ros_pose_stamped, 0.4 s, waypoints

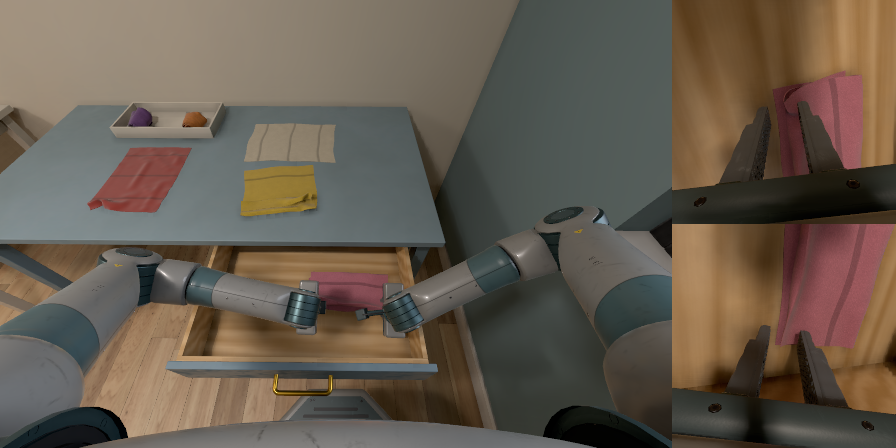R 433 -149 710, 38 -2 -93, 93 -4 38, 32. L 442 68 710, 38 -2 -92, 92 -4 38, 32. Base. Head 0 52. Camera 130 -1 1517, 61 0 -79, 0 -100 0
right_pose: {position: {x: 0.4330, y: -0.1490, z: 0.7101}, orientation: {x: 0.708, y: 0.680, z: 0.131, w: 0.141}}
right_gripper: {position: 0.0315}
left_pose: {position: {x: 0.4416, y: 0.0678, z: 0.7100}, orientation: {x: 0.708, y: 0.679, z: 0.135, w: 0.140}}
left_gripper: {position: 0.0319}
base: {forward: 0.0000, left: 0.0000, turn_left: 0.000}
head: {pan: -0.002, tilt: 0.908}

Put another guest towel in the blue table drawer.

right_pose: {position: {x: 0.4320, y: -0.1486, z: 0.7108}, orientation: {x: 0.708, y: 0.680, z: 0.129, w: 0.139}}
left_pose: {position: {x: 0.4400, y: 0.0675, z: 0.7106}, orientation: {x: 0.708, y: 0.680, z: 0.133, w: 0.138}}
base: {forward: -0.0001, left: 0.0003, turn_left: 0.000}
